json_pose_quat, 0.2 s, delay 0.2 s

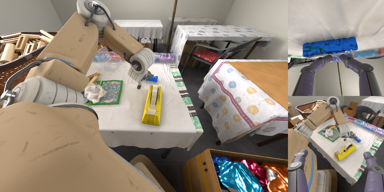R 282 15 386, -3 86 -51, 100 -2 -8, 126, tips 0 -74 146, 0 74 147. L 488 444 50, 68 45 -57, -49 86 9, 15, tips 0 16 146, 0 -15 146. Camera 104 59 418, 47 50 -73, 73 -69 0
{"right": {"position": [0.282, 0.015, 0.386], "rotation": [0.371, -0.634, -0.595, -0.326], "gripper": 0.126, "thumb": [0.000, -0.074, 0.146], "index": [0.000, 0.074, 0.147]}, "left": {"position": [0.488, 0.444, 0.050], "rotation": [0.435, -0.206, 0.862, 0.159], "gripper": 0.015, "thumb": [0.000, 0.016, 0.146], "index": [0.000, -0.015, 0.146]}}

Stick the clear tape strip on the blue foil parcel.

{"left": {"position": [0.486, 0.448, 0.049], "rotation": [0.434, -0.206, 0.862, 0.159], "gripper": 0.032, "thumb": [0.000, 0.025, 0.146], "index": [0.000, -0.026, 0.147]}}
